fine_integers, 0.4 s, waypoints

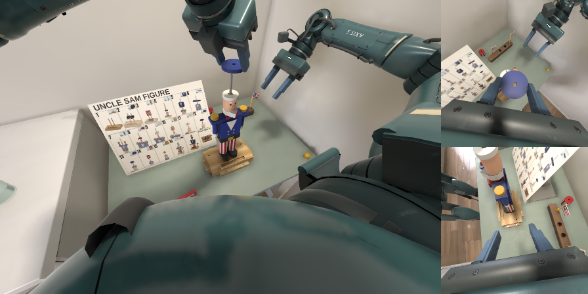R 440 -430 284, 4 56 -83, 100 -7 1, 59. L 396 -232 434, 29 -50 -82, -87 -49 -1, 53. Base. Head -29 52. Camera 96 -36 575, 54 -30 -78, -48 -88 0
44011,-43011,28448,-19517,-18268,-6087,5943,39618,-23151,43395,23685,-13848,7496,5264,0,0,0,-5001,9013

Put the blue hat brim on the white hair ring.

44005,-43011,28445,-19516,-18266,-6089,5943,42809,-24779,42546,23757,-13842,7289,4267,-4,-11,0,-5000,9011
